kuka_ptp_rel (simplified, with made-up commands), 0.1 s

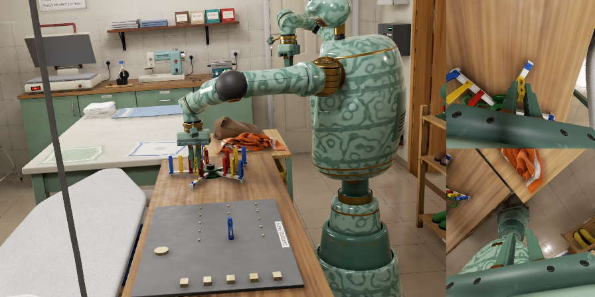R joints 131 45 -91 130 -92 113 -132, 299 -159 328, 0 0 -100, 0 -100 0, 21. L joints 103 55 -115 96 116 -85 -7, 482 334 81, 0 1 -100, 95 32 0, 12. Torso joints 369. Base. Camera -371 1798 598, 44 -86 -27, -90 -43 -7

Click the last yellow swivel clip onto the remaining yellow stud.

R: PTP_REL {A1 0.00, A2 0.06, A3 -0.03, A4 0.00, A5 -0.02, A6 0.01, A7 -0.06}
L: PTP_REL {A1 -0.13, A2 -0.41, A3 0.03, A4 -0.18, A5 -0.03, A6 0.10, A7 0.19}
L: GRIP(0.2)
